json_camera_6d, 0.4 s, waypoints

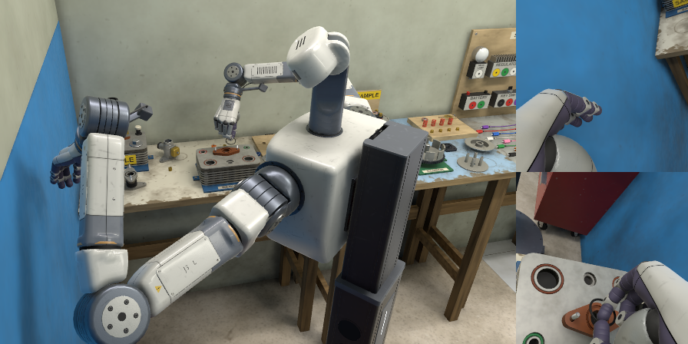R -92 -112 1639, -3 86 51, -25 49 -83, 0, tips 18 38 106, 19 51 108, 7 44 68, -10 41 61, -22 41 55. L -339 35 963, -3 85 52, 79 34 -51, 96, tips 15 12 123, 21 -106 124, 4 -106 125, -13 -107 122, -28 -104 102. Base. Camera 879, 3 -86 -52
{"right": {"position": [-0.092, -0.112, 1.639], "rotation": [0.968, 0.150, -0.200, -0.248, 0.493, -0.834], "gripper": 0.000, "thumb": [0.018, 0.038, 0.106], "index": [0.019, 0.051, 0.108], "middle": [0.007, 0.044, 0.068], "ring": [-0.010, 0.041, 0.061], "little": [-0.022, 0.041, 0.055]}, "left": {"position": [-0.339, 0.035, 0.963], "rotation": [0.610, -0.395, 0.687, 0.792, 0.340, -0.507], "gripper": 0.096, "thumb": [0.015, 0.012, 0.123], "index": [0.021, -0.106, 0.124], "middle": [0.004, -0.106, 0.125], "ring": [-0.013, -0.107, 0.122], "little": [-0.028, -0.104, 0.102]}, "base": [0.000, 0.000, 0.000]}

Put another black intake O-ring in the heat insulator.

{"right": {"position": [-0.107, -0.083, 1.654], "rotation": [0.965, 0.163, -0.206, -0.261, 0.495, -0.829], "gripper": 0.000, "thumb": [0.018, 0.039, 0.105], "index": [0.020, 0.048, 0.106], "middle": [0.007, 0.044, 0.067], "ring": [-0.010, 0.042, 0.060], "little": [-0.021, 0.041, 0.055]}, "left": {"position": [-0.339, 0.035, 0.964], "rotation": [0.610, -0.396, 0.687, 0.792, 0.340, -0.507], "gripper": 0.096, "thumb": [0.015, 0.012, 0.123], "index": [0.021, -0.106, 0.124], "middle": [0.004, -0.106, 0.125], "ring": [-0.013, -0.107, 0.122], "little": [-0.028, -0.104, 0.102]}, "base": [0.000, 0.000, 0.000]}
